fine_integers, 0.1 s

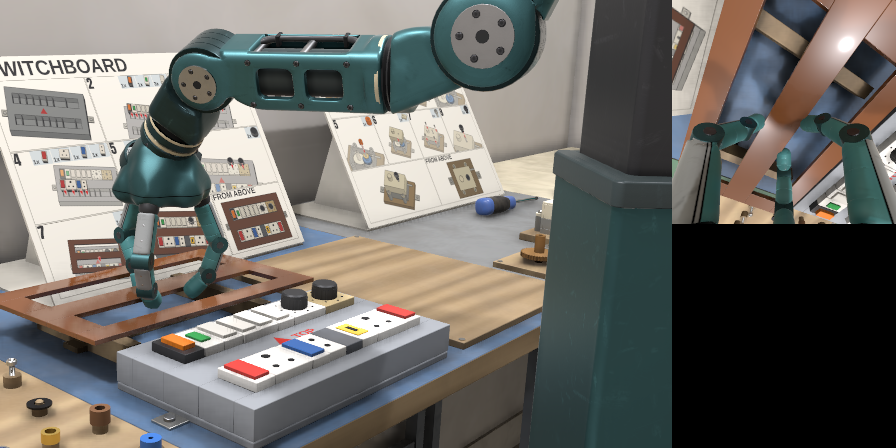R 280 404 37, 0 0 -100, -71 -70 0, 46, tips 0 -34 153, 26 15 151, -26 15 151. Base. Camera -674 335 340, 97 -11 -23, -11 -99 4
27958,40358,3691,28956,-12146,14,4611,0,-3401,15271,2619,1512,15125,-2582,1491,15110,0,0,0

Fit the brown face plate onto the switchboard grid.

27687,40019,7075,28961,-12148,16,3111,0,-2080,14904,1920,912,14825,-1884,892,14813,23,-10,-1
